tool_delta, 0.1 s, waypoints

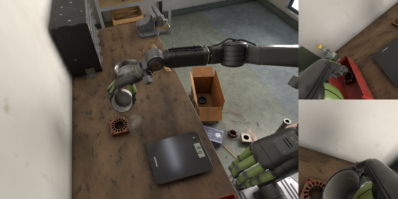R -154 638 538, -21 96 -20, -98 -20 7, 75, tips 15 2 125, 21 93 126, 4 93 126, -13 91 122, -28 91 108. L 226 490 194, 0 100 0, 97 0 24, 96, tips 15 12 123, 21 -106 124, 4 -106 125, -13 -107 122, -28 -104 102. Camera 1610, -5 77 64, 100 7 0

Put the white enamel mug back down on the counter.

R515497501501511501485t500525499i499486500m500494499r501495500l500501500 L499500500500500500500
